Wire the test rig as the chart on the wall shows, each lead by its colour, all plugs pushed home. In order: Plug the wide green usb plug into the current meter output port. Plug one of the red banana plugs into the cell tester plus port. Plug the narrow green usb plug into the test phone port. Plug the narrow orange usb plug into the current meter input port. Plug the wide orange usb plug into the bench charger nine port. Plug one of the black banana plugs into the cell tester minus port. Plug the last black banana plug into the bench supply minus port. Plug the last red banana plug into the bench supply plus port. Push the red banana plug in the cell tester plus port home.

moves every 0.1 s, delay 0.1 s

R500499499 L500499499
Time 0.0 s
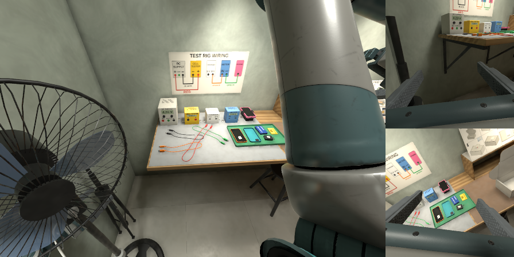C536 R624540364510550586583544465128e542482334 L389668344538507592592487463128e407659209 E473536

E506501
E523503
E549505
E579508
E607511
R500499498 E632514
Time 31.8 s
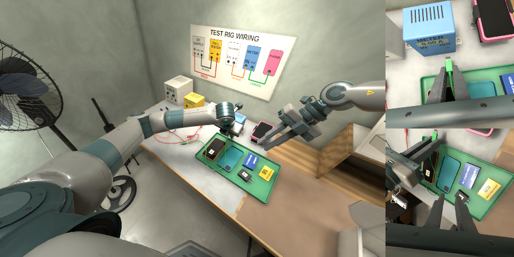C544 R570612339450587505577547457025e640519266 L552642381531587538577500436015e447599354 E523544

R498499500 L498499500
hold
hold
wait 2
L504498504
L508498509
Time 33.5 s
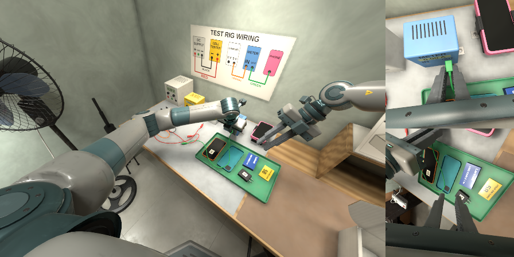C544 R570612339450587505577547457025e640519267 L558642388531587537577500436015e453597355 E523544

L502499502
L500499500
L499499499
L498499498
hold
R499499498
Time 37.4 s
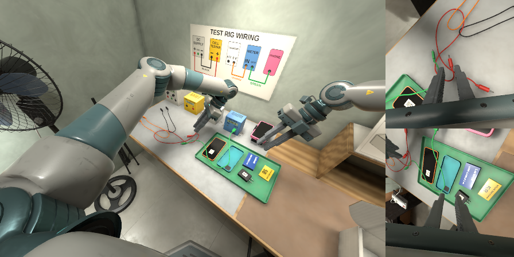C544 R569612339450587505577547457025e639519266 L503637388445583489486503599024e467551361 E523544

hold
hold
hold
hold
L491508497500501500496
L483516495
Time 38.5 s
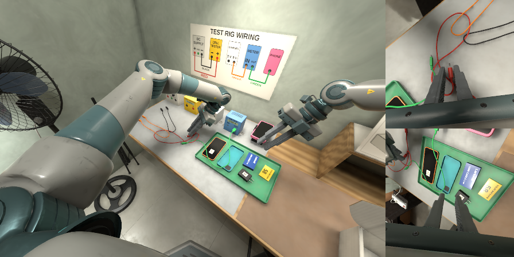C544 R569612339450587505577547457025e640519266 L495645387442581489481500598020e463554362 E523544

L503512499e511506498
hold
L504503500
hold
L503502500500500499480
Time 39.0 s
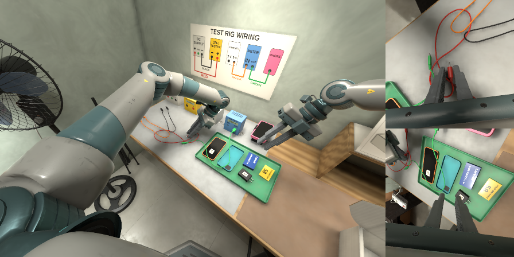C544 R569611339450587505577547457025e640519267 L495648387442580488481500598020e466555362 E523544

hold
hold
L501501501
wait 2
L501488501
L501473501501501498500
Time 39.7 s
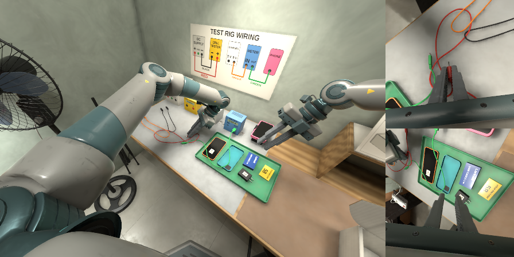C544 R569611339450587505577547457025e640519267 L495648387441580488481501598011e466555362 E523544

L501456501500506496500
L500445499497512493500
L500445498493524488500
L501448499491536483500
L501453501490545481500
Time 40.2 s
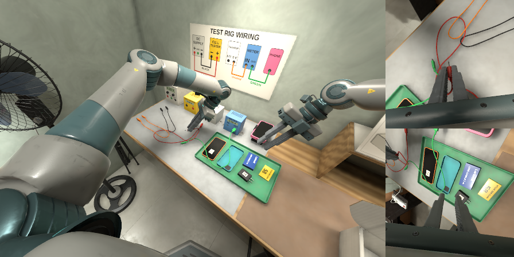C544 R569611339450587505577547457025e639518266 L496634387446584492491503600011e459544362 E523544

L501456504491550480500
L499462512493552481500
L496469521496553483500
L494483531499554485500
L493497537502555486500e446506493
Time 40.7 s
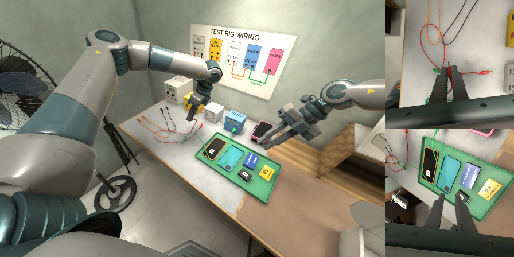C544 R569611339450587505577547457025e640519266 L496618392472595511559508580011e433533360 E523544

L493510540505556488500
L493516541508556490500
L493520540511556492500
L493521539515555493500
L494523538518555495500e455526488
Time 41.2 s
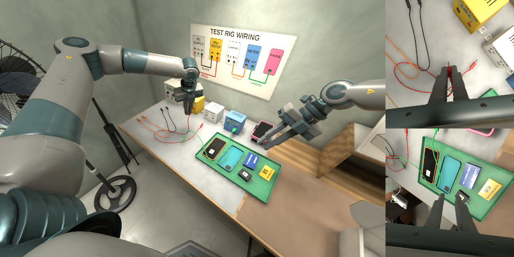C544 R569612339450587505577547457025e640519266 L494621405498596527596494528011e417537357 E523544

L494524537521553496500
L495524536523552498500
L496524534524548499500
L498523532522539500500
L501522530517528500500
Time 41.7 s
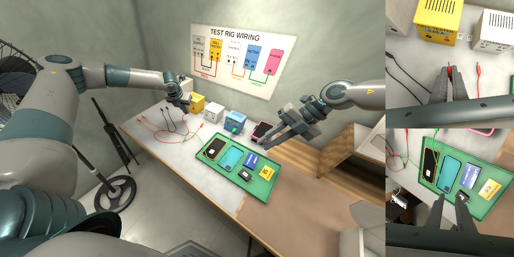C544 R569612339450587505577547457025e640519266 L492630420527587541590492458011e402547353 E523544

L507520528511516500500e511516506
L511518527506508500500e521511510
L511513519
L507507511
hold
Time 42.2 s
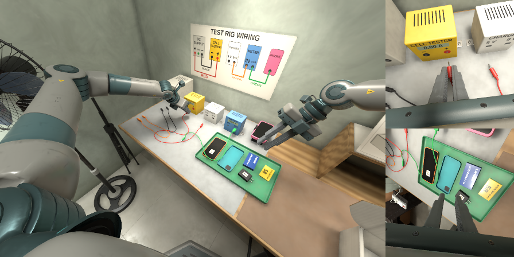C544 R569612339450587505577547457025e640519266 L495638431538580546577500436011e404554354 E523544

hold
hold
hold
hold
hold
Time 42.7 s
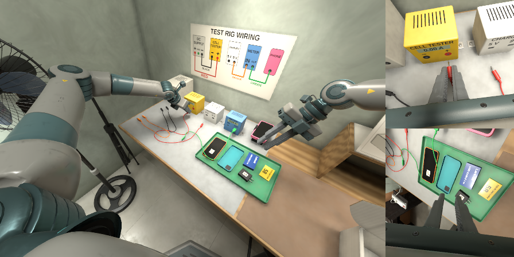C544 R569611339450587505577547457025e640519266 L495639432538580546577500436011e404554354 E523544

L501499498
hold
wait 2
L503487493499504501500
L505473488499509502500
L509455480498515504500
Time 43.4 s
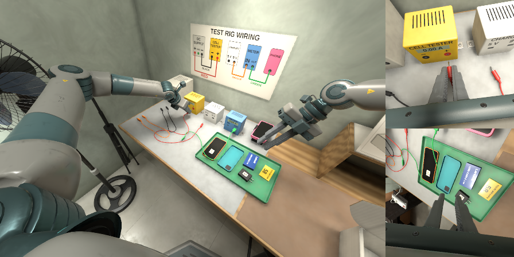C544 R569612339450587505577547457025e640519266 L495638431538580545576500435011e404552354 E523544

L512442473497520505500
L515437463497523505500
L517437454496525505500e494471494
L520445443497526504500e494475494
L523454434497527504500e496478495
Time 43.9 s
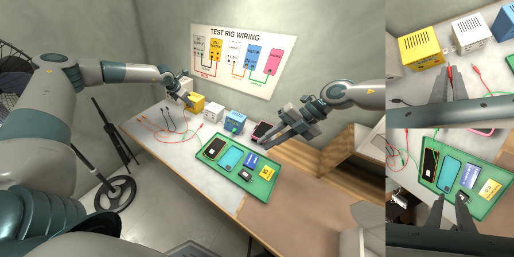C544 R569612339450587505577547457025e640519266 L500617420544584533557502418011e400542352 E523544

L524467426497527503500e497485496
L524478421497527502500e497491497
L521490418497527501500e495498497
L518500416497528501500e495503498
L512511416498528500500e493509498
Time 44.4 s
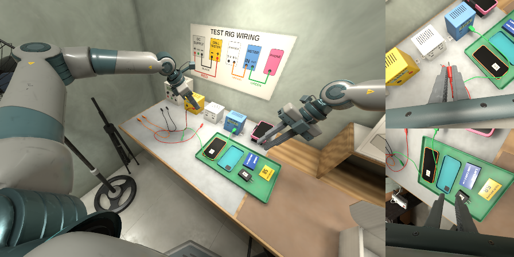C544 R569612339450587505577547457025e640519266 L508607396548586516529502404011e398538350 E523544

L508520417498528499500e492513498
L502530420498527498500
L497537423498527497500
L491542427498527496500
L486546431498527495500
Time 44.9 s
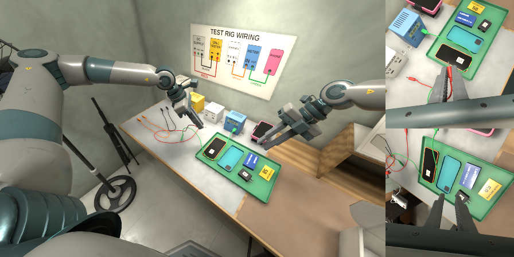C544 R569612339450587505577547457025e640519267 L510616363551586495490500400011e393545348 E523544

L479549438498526494500e482532491
L475549446498524494500e479532489
L475545459499520494500e483528489
L479540470499516495500
L484535480
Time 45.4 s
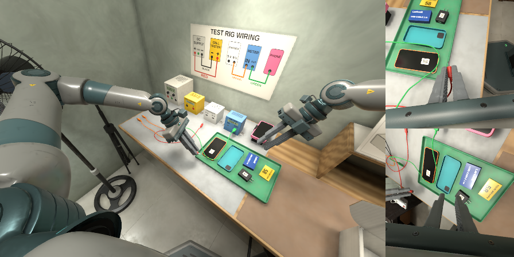C544 R569612339450587505577547457025e640519267 L504633344553582478462500408011e387554345 E523544

L490531487
L494529492
L497527495
L499520497
hold
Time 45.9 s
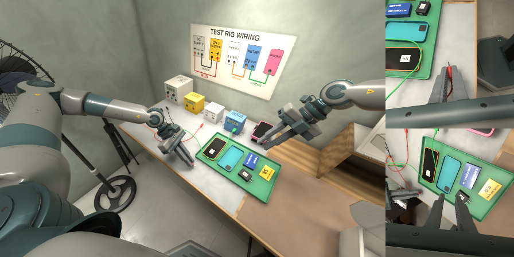C544 R569612339450587505577547457025e640519267 L499646339553580473454500411011e385562344 E523544

hold
hold
hold
hold
hold
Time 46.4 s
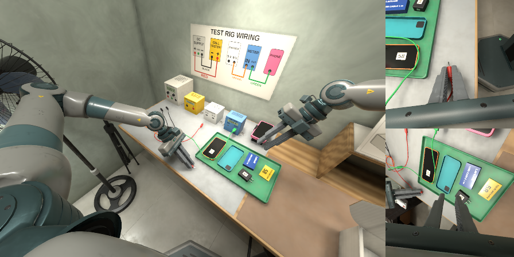C544 R569612339450587505577547457025e640519267 L499648338553580473454500411011e385563344 E523544

hold
hold
hold
hold
R491501502502495500500 L500497502501492501500
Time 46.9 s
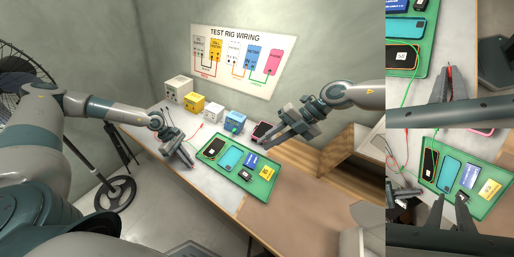C544 R569612339450587505577547457025e640519267 L499648338553580473454500411011e385563344 E523544

R482503506505489499500 L500493505501484502500
R469506511509482499500 L500490508501474503500
R460507514511478499500 L500487509501467503500e488498491
R450509517514473499500 L500484511501462501500e484512486
R442510521516468499500 L500483514501458499500e482525483
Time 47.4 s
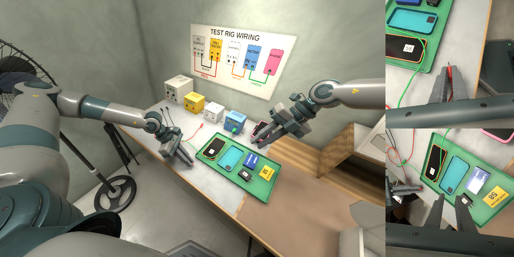C544 R562613342450587503583548472025e637521272 L499646340555582485474500403011e383561342 E523544

R436512523518464499500 L499484516501458497500e484531483
R433513525519462499500 L499486517501462496500
R431514525520461500500 L499489514501471496500
R431514525520461500500 L500493509
R431514525520460501500
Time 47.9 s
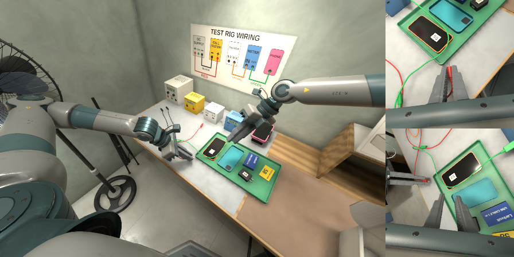C544 R537619352451587499584547528025e620531293 L499641346557581515526501403011e377570336 E523544

R431513525519460501500e444532542
R430513525519461501500
R430513525519461501500
R430513525520461502500
R431513525520461502500
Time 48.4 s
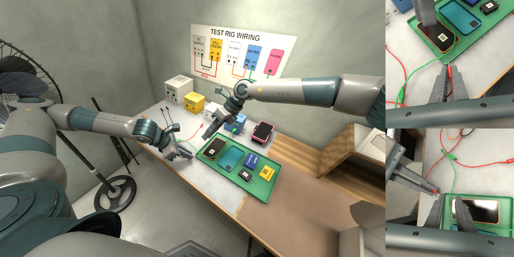C544 R513623361452588496560536572025e603541305 L499641347557580518530501405011e377571336 E523544

R434512524519462502500
R439511522517465502500
R448510518514470502500
R459508514512477502500
R473505509508484502500
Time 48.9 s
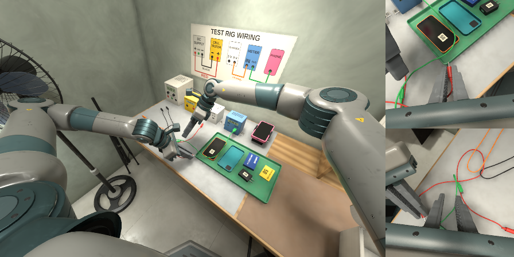C544 R487629371453588492513516598025e574555315 L499641347557580518530501405011e378571336 E523544

R485502505
hold
hold
R500499499501500500500
R500499498
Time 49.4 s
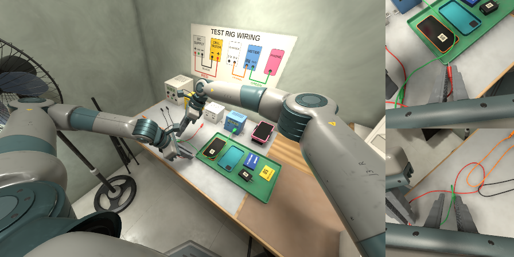C544 R482630374453588491503511599025e570557315 L499641347557580518530501405011e378571336 E523544

hold
hold
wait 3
R502498498
hold
hold
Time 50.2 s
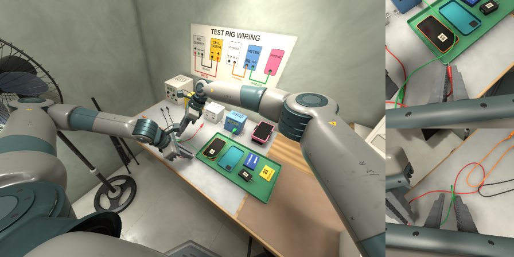C544 R482630373453588492503511599025e570556315 L499641347557580518530500405011e378571336 E523544

hold
hold
R498511500
R494522502
R491531502
